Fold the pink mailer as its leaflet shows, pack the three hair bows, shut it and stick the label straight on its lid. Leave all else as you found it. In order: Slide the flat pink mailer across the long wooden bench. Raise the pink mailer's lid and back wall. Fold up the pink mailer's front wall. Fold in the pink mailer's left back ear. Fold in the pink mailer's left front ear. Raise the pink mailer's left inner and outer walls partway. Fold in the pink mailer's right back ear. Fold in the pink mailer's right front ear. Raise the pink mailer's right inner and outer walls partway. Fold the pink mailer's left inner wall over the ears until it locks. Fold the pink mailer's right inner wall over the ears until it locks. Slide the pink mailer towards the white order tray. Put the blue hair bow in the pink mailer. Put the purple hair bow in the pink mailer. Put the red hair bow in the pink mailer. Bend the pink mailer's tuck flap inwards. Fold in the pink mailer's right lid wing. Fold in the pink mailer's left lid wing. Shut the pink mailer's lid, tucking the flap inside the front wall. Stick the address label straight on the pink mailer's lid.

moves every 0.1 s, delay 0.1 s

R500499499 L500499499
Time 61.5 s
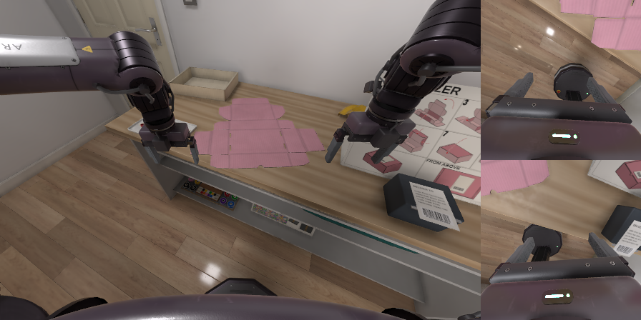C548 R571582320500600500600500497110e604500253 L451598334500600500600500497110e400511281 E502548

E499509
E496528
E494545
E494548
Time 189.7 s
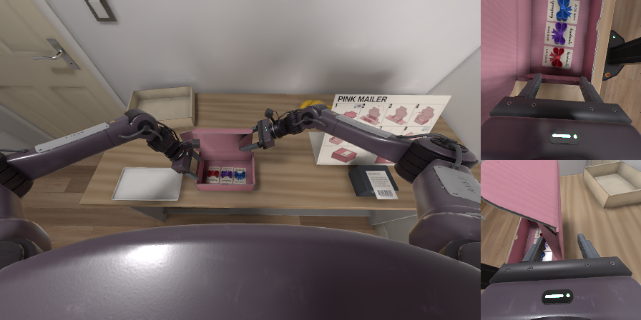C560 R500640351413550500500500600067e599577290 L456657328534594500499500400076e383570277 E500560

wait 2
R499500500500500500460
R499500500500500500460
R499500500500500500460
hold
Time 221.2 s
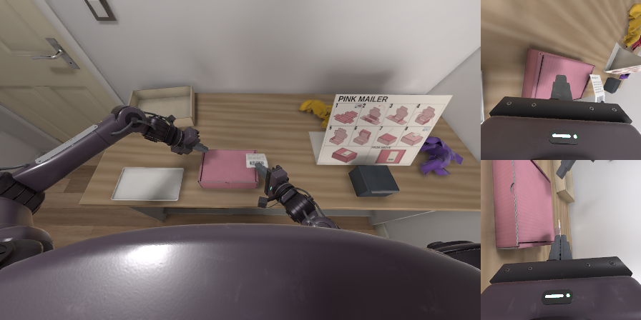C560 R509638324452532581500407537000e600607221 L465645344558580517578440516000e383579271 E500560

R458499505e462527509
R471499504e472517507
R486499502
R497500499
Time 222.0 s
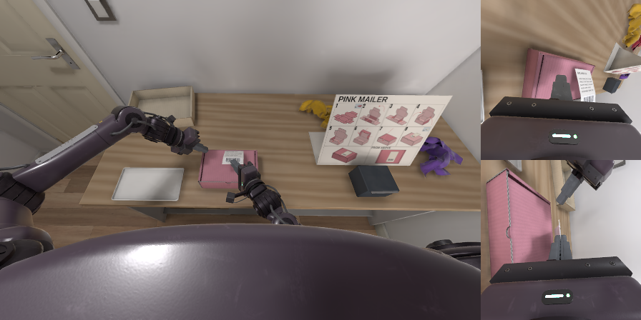C560 R492638326452532582500407537000e587616224 L465645344558580517578440516000e384579271 E500560

R501500499
R503501499
hold
hold
hold
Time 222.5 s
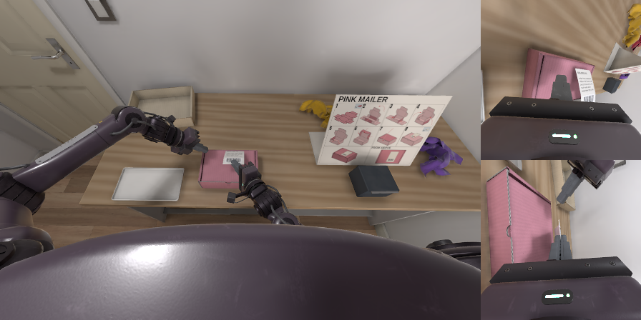C560 R493638326452532582500407537000e588615224 L465645344558580517578440516000e384579271 E500560

R500510497500499501500
R500521495
R501524494
R501521494499499500500
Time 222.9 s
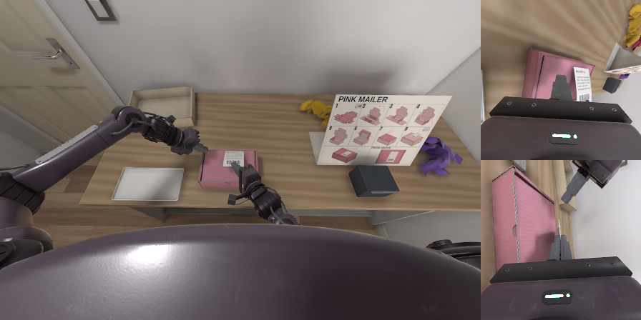C560 R493643326451532581501407537000e588615224 L465645344558580517578440516000e384579271 E500560

R501518493
R501515493500500500500
R501509495
hold
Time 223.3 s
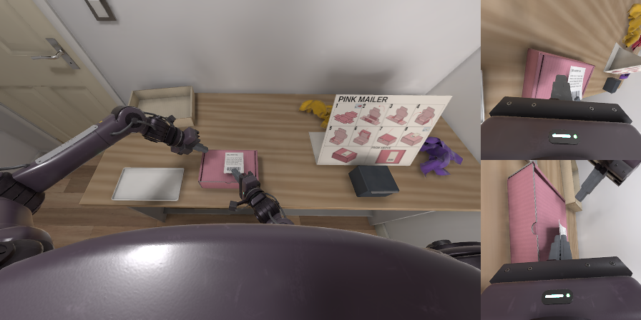C560 R493652323451533581500407538000e587615222 L465645344558580517578440516000e384579271 E500560

hold
hold
L512502500
L525505500
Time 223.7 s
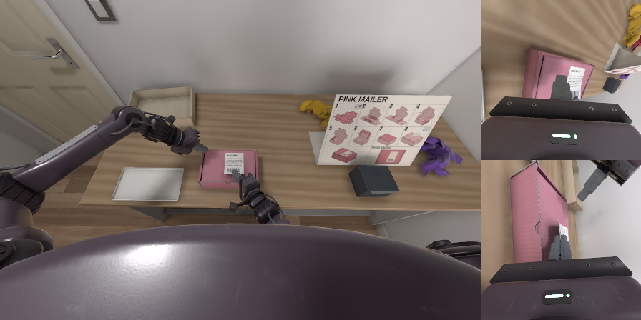C560 R493653323451533581500407538000e587615223 L465645344558580517578440516000e385580272 E500560

L537508501e517511517
L543510502
L545510502
L543510502
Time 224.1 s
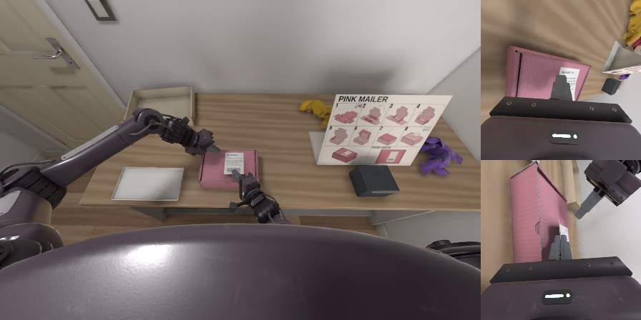C560 R493652323451533581500407538000e587615223 L481649345558580516578440516000e394586279 E500560

L531511501
L518513500
L508513499
L502512499
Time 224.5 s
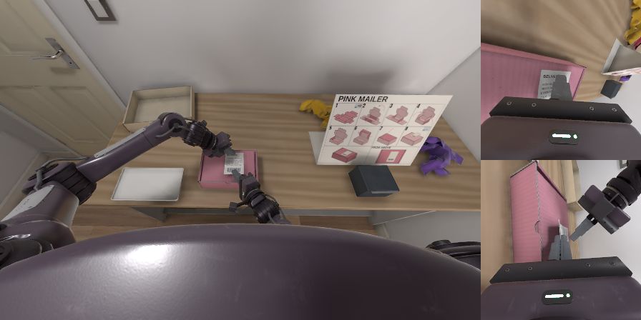C560 R492652323451533581501407538000e587615222 L493654345558580516578440516000e400589282 E500560

L500507499
L499505498
hold
hold
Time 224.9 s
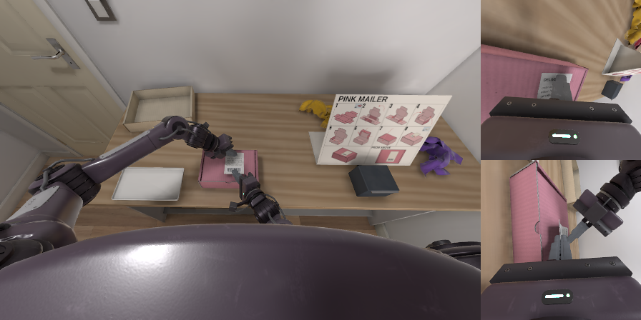C560 R493652323451532581501407538000e587615223 L494656346559579517578439515000e401591282 E500560

R500499499500500500518
hold
hold
hold
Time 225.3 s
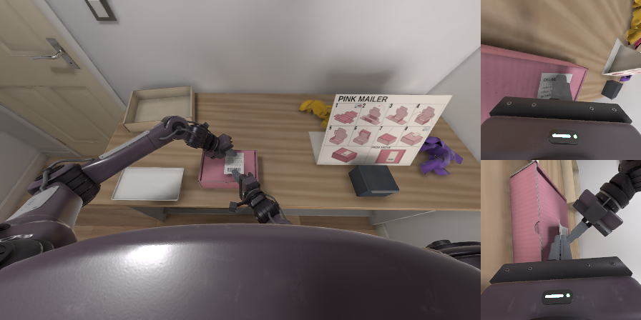C560 R493652323451532581501407538001e587615223 L494656346559579517578439515000e401591282 E500560

hold
hold
hold
hold
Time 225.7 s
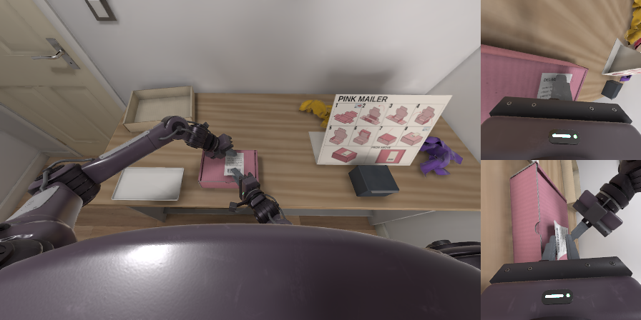C560 R492652323451533581501407538018e587615223 L494656346559579517578439515000e401591283 E500560

R500499493 L499501497
R500498482 L499494495
R505495474 L499491485
R513488472 L500492470
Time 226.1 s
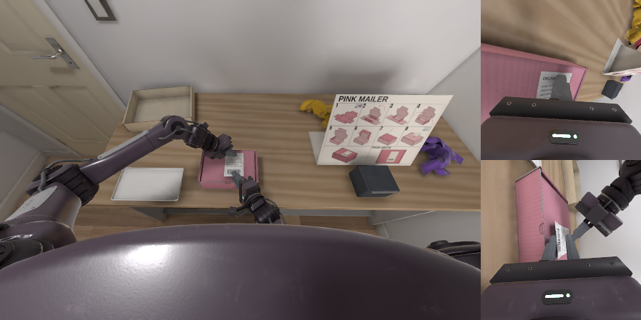C560 R493652317451533581501407538018e588614220 L493655344558580517578440516000e400590281 E500560

R525482478 L500501470e488499487
R538476489 L500511485
R545472499 L501512498
R546471504 L501507501
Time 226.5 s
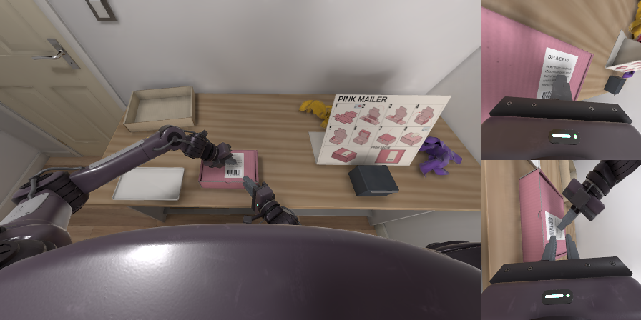C560 R508641311451533581500407538018e605601216 L494657336558579517578439515000e396591278 E500560

R540473506 L500500498
R530478506 L499493495
R518485504 L499490486
R506493501 L499492472
